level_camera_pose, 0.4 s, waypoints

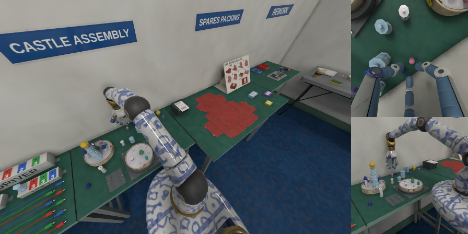R -366 646 546, 0 100 -1, -81 1 59, 29, tips 0 -23 146, 19 11 147, -20 12 147. Base. Camera 739, 0 73 68, 100 0 0
R409662386500600499419501559029t500500500i500500500m500500500 B500500500

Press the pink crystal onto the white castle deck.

R408665387499600500419500558030m501500500
